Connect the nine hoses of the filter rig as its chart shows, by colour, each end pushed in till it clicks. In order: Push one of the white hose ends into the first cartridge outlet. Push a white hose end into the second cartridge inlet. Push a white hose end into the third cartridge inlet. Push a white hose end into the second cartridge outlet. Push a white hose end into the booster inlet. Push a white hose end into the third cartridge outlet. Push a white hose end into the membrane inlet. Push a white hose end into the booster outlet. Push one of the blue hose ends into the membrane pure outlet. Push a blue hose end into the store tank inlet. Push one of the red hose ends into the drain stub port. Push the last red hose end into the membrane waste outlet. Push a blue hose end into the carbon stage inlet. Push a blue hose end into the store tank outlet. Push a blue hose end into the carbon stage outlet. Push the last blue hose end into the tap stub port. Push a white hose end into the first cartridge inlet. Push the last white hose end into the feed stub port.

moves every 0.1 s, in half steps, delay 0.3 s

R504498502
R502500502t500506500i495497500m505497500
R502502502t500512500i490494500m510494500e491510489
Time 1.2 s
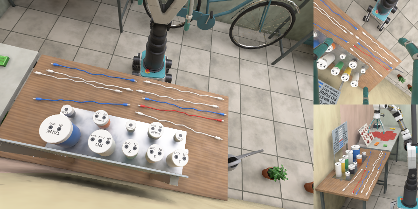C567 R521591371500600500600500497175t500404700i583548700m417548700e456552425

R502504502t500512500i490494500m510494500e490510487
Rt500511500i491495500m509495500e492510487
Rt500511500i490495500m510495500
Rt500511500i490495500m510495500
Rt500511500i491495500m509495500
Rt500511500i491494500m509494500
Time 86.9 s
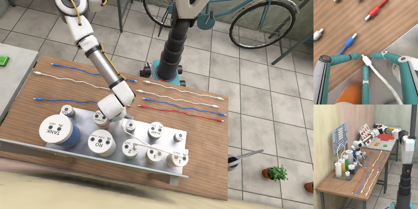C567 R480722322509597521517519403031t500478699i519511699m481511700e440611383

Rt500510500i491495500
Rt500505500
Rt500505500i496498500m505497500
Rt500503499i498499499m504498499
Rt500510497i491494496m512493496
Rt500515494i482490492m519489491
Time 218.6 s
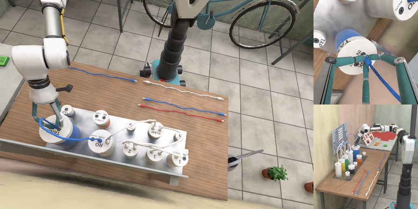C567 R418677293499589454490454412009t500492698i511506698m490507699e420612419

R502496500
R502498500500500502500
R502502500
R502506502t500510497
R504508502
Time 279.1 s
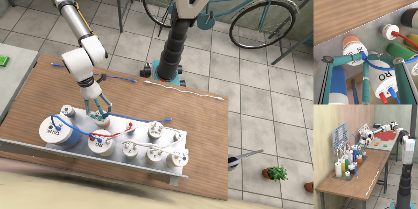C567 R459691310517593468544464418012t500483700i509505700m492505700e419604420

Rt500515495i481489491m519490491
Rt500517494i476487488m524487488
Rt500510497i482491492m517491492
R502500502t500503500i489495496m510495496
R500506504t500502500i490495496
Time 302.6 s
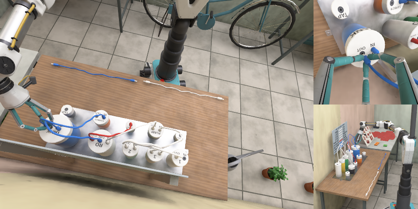C567 R408677293527590467554457427009t500489698i511505698m491505698e427599402

R503506504
R503508504
R503506504t501511497i476492490m521490491
hold
R503500504t501511497
Rt501511496
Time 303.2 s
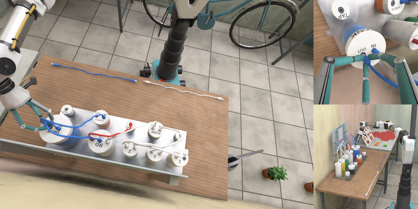C567 R408678294527590467553457427009t500489698i511505698m491505698e427600402

Rt501511496
Rt501511496
Rt501511496i476491490
R503500504t501510496
R501504504t501510496
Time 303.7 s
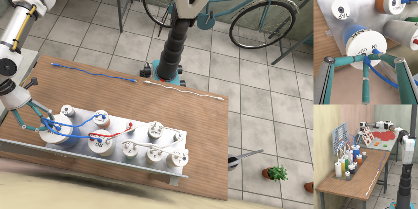C567 R408679293527590467553457427009t500489698i510506698m491505699e427600402

R501508506t501510497
R501510506t501510497m522490490
R501512506t501510497
R501514506t501510497
R501512504t501510497m522489490
Rt501510497
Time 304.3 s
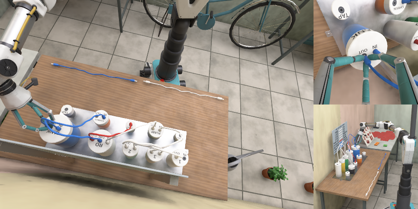C567 R408680294527590467553457427009t500490698i510506698m491506698e427600402

R501502504t501509497
R504498502t501509497
R506494503t501505499i488495496m511494496
Rt500501500i499500500m500500501
Rt500499500i501501500m499501500
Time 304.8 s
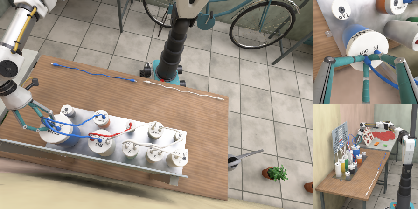C567 R408681294527590467553457427009t500490698i510506698m491506698e427601402

Rt500499500i501501500m499501500
Rt500498499i501501499m499501499
Rt500498500i501501500m498501500
Rt500498500
Rt500499500
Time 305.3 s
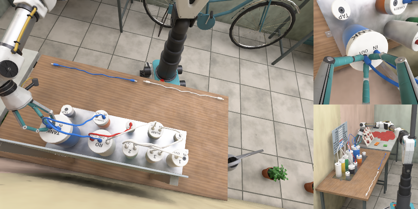C567 R408681294527590467553457427014t500488698i513507699m489507699e427601402

R503490504502500502500
R506482503503498504500
R506474501507496509500t500499501m498501500
R508468499507494509500
R506470499507494509500t500498501i501500500
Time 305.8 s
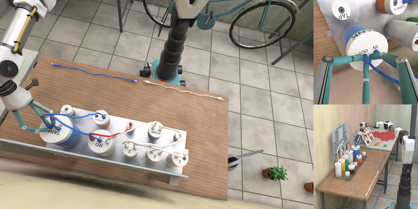C567 R408681294526591467554458427017t500486698i514508699m488508699e427601402

Rm499500500
Rt500498500
Ri501501500m499500500
Rt500504500i497498500m503497500
Rt500503500
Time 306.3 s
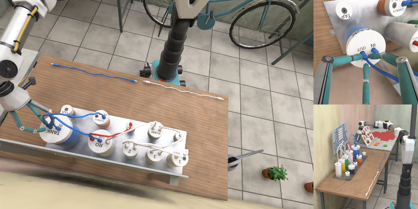C567 R408676293523593472558464427021t500484699i515508699m486509699e428599399

Rt500503500
Rt500504500i496498500m504498500
hold
Rt500499500i496498500m504498500
Ri501500500m504498500
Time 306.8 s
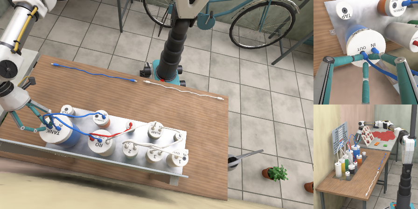C567 R408676293523593472558464427014t500486699i512507699m488506699e428599399

Rt500498500
Rm504498500
Rt500499500m500500501
Rt500505499i493496498m505497498
Rt500507498i490494497m508495496
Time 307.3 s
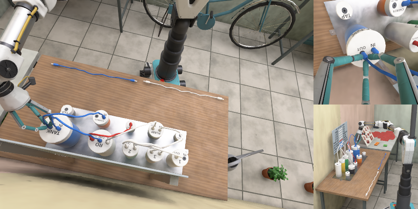C567 R408676293523593472558464427011t500486699i512507700m494504699e428599399

R503500504
R501506506t500507498i490494496m509494496
R499512506t500508497i489493495m511494495
R497518508t500509497i487493495m512493495
R497522508t500510497i486492495m513492494
R497526508t500510497i485490494m514490494
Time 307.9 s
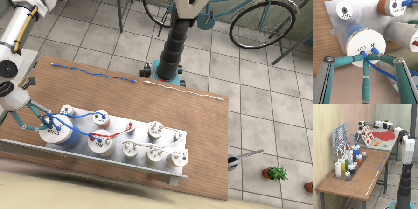C567 R408676293523593472558464427007t500487699i510506699m495503699e428599399

R497528510t500511496i483489493m516489492
R495530509t500511496i482488493m517488492
R495530509t500512496i481487492m518487491
Rt500513496i480485491m520486491
Rt500513495i478484490m521485490
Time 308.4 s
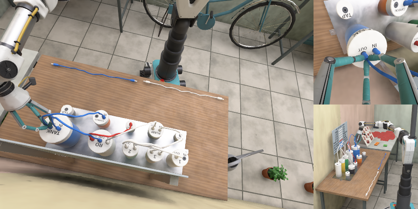C567 R408678293523593471558463428006t500490698i509508699m496505699e429599399

hold
hold
R501504506
R502490502i479484491m520485490
R504488502t500506498i486488494m512489494
Rt500495501i498497498m498499498
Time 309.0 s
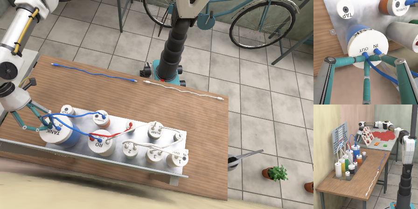C567 R407679293523593471558463428006t500492697i509509698m496506698e429600398

Rt500488503i507502501m487505501
Rt500487503i508504501m485507502
Rt500489502i509503501
Rt500497500i504502500
Ri501500500m499500500
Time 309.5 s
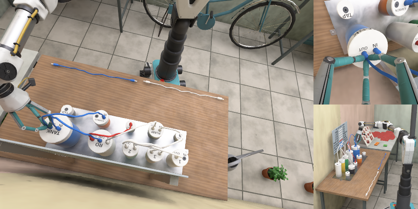C567 R407678293523593472558464427006t500490697i510507699m496504697e429600398

Ri499500500
Rt500501500
Rm501500500
hold
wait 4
R505496505
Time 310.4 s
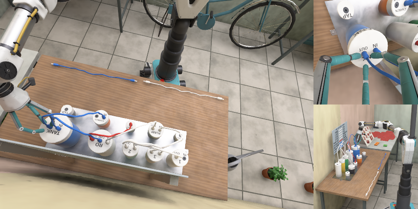C567 R407678293523593472558464427028t500480699i518510700m482510700e429599399

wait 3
R496486514t500499500i501500500m499501500
R489474523e498492502
R482460534e494488515
R477454543
R473452559504496502500
R473456575509492507500
R478470596514488514500
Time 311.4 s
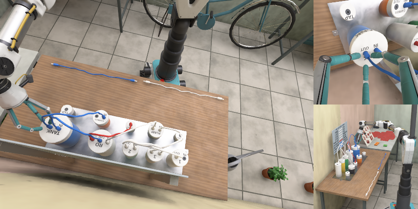C567 R406676295523593472558464427030t500479699i519510700m482511700e427598401

R486488613520484519500
R495508626525480523500
R500522633527476525500
R506530630529476528500
R509536626529474530500
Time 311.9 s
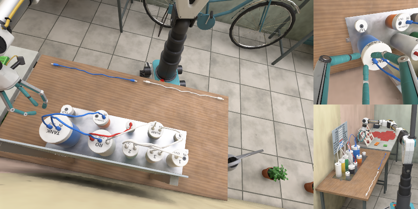C567 R400668311518596479564472428030t500479699i519510700m481511700e422599413

R511540622528474532500
R514542619528474534500
R514542615526474535500e494528564
R514542615524474535500e494528566
R512542612522474537500e496528566
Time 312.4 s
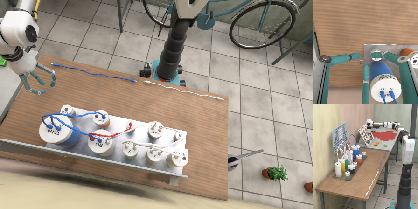C567 R399675338500600500578500438030t500479699i519510700m481511700e417605430

R510544614522474537500e499526572
R510546614520474537500
R506548616519474539500
R500556617517474538500
R492562618515474540500
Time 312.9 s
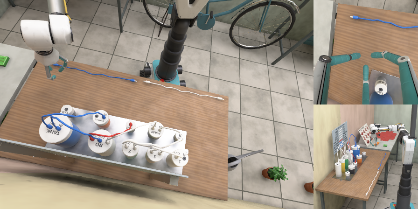C567 R399684362473595513584530456030t500479699i519510700m481511700e416611445

R480570616513474538500
R470576613511474538500e506460549
R461582602510476535500e502452520
R457582589508480531500e497446490
R454580563505484525500e493452459
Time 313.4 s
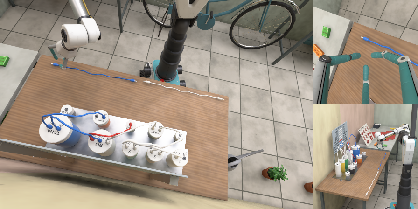C567 R397694383448584517580555474030t500479699i519511700m481511700e417611460

R453572539502488518500e493466441
R460562513501492510500e494482435
R468548500
R481528494
R490512497
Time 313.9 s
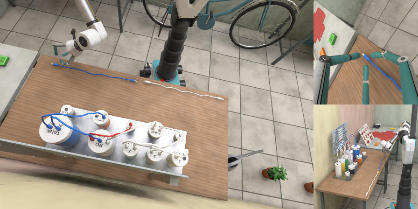C567 R387710401428569513568573489030t500479699i519511700m481511700e416601458

hold
hold
hold
hold
hold
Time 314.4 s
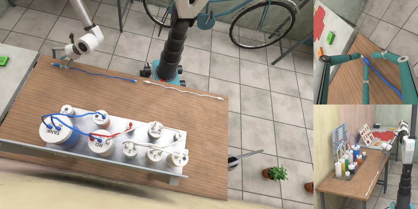C567 R381718402426566511566575491030t500479699i519511700m481511700e416601452

R500498498
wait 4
R490500497
R477502491500502502500
R467508486500502504500
R465514486
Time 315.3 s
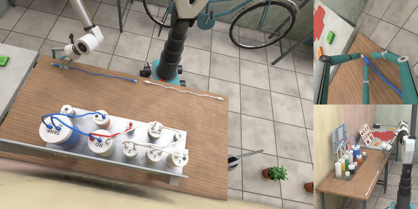C567 R381718401426566511566575491030t500479699i519511700m481511700e416601451

R475520489500502504500
R487524494
R494524497
R500522500t500502500i497499500m503498500
R504516502t500504500i495498500m504497500
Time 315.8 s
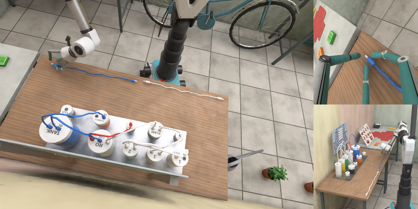C567 R375720399425565512564576490030t500479699i519511700m481511700e416603448

R506514501t500504500
Rt500503500i496498499m505498499
Rt500508498i490496497m511496497
Rt500501500i499503500m501504500
R502500502t500501500i501504501m499504501
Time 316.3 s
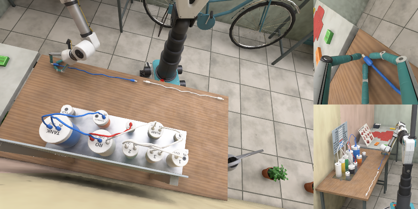C567 R375724398425565512564576490021t500482699i515507699m485506699e416605444

Ri498502500m502502500
Rt500507498i491498498m510497498
Rt500512496i484494495m517493494
Rt500513495i482493493m519493493
Rt500511496m518493493
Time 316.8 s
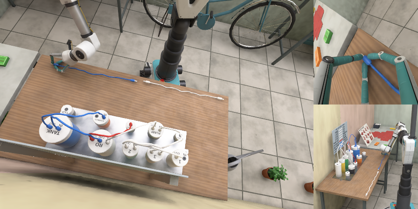C567 R375725398425565512564576490014t500486699i512504698m488504698e416605443

hold
R502494500t500509497
R502490500i482494493m519493492
R502482500
R502472502
R502464502t500507498
R502460502m520494492
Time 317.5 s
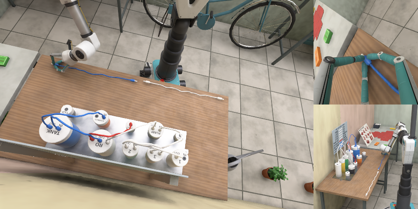C567 R375725398425565512564576490008t500491697i511503698m490503698e416605443

R502468502
hold
Ri481494493
hold
hold
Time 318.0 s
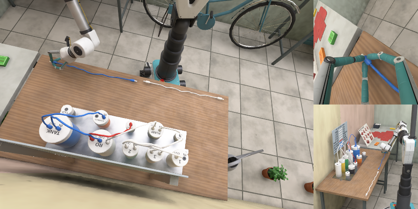C567 R375719398425565512564576490008t500491697i511503698m490503698e416602448

Rt500506498
hold
Rm520494492
Ri480494492
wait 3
Rm521494491
